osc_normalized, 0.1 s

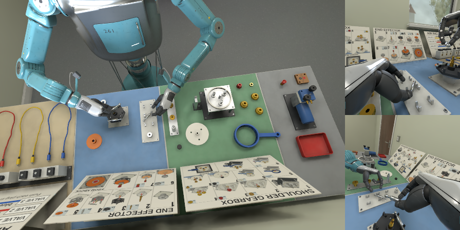R 474 -91 977, -15 44 -89, 81 57 14, 0, tips 15 37 125, 16 58 125, 6 45 64. L 470 82 866, 9 -72 -69, -96 11 -25, 17, tips 15 -24 124, 15 -69 125, 6 -44 74. Base. Camera 817 157 1734, -33 1 -94, 17 98 -5

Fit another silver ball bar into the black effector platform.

[-0.037, -0.062, -0.016, 0.016, -0.018, 0.109, 1.00, 0.000, 0.000, 0.000, 0.000, 0.000, 0.000, 0.000, 0.000, 0.000, 0.000, 0.000, 0.000, 0.000, 0.000, 0.000, 0.66, 0.000, 0.000, 0.000, 0.000, 0.000, 0.000, 0.000, 0.000, 0.000, 0.000, 0.000, 0.000]
